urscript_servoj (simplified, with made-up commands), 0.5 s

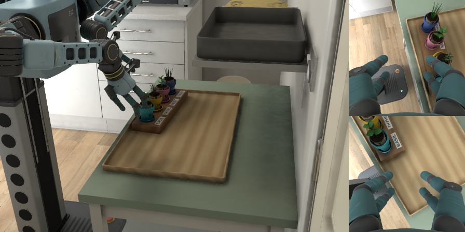R joints 116 65 -123 138 -96 52 -77, 376 -127 160, 21 36 -91, 87 -50 0, 50, tips 19 -33 131, 19 33 131, -19 33 131, -19 -33 131. L joints 114 7 -108 131 -73 98 103, 254 110 179, 14 55 -82, 97 -25 0, 69, tips 18 43 131, 19 -43 131, -19 -43 131, -19 43 131. Torso joints 681. Base. Camera 768 -1251 712, -20 87 -45, 98 22 -2
right: servoj([2.0163, 1.1353, -2.1422, 2.4151, -1.6689, 0.9015, -1.3461])
right: rq_move(142)
right: set_thumb([0.019, -0.033, 0.131])
right: set_index([0.019, 0.033, 0.131])
right: set_middle([-0.019, 0.033, 0.131])
right: set_ring([-0.019, -0.033, 0.131])
left: servoj([1.9816, 0.1241, -1.8886, 2.2949, -1.2784, 1.7073, 1.7977])
left: rq_move(97)
left: set_thumb([0.018, 0.043, 0.131])
left: set_index([0.019, -0.043, 0.131])
left: set_middle([-0.019, -0.043, 0.131])
left: set_ring([-0.019, 0.043, 0.131])
set_torso([0.681])
set_base([0.000, 0.000, 0.0000])

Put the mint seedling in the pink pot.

halt
